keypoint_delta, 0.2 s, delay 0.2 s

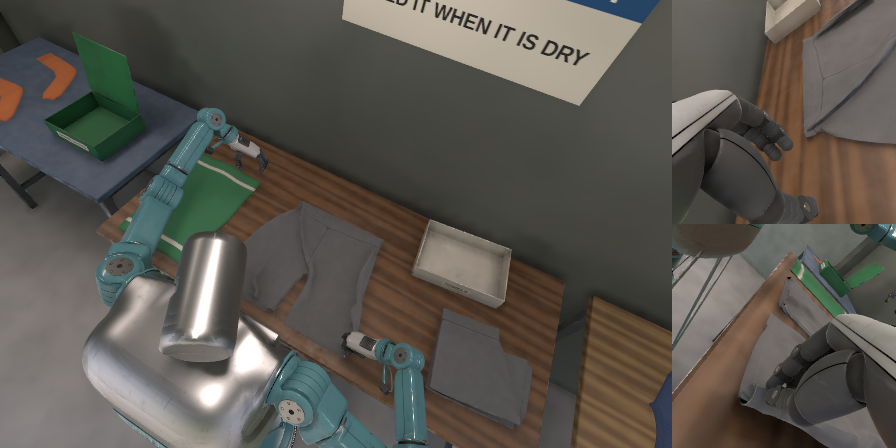R 149 1110 324, -16 98 14, -82 -21 53, 0, tips 17 45 122, 21 57 126, 4 52 124. L -208 964 897, 0 100 0, -100 0 0, 50, tips 15 -14 124, 21 -79 126, 4 -79 125. Base. Camera 1166, 8 81 57, 100 -10 0

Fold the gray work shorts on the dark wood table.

R528521491478496505479493505t504531482i498473487m501490494 L500500500505500500496500500t500500500i500500500m500500500 B500500500
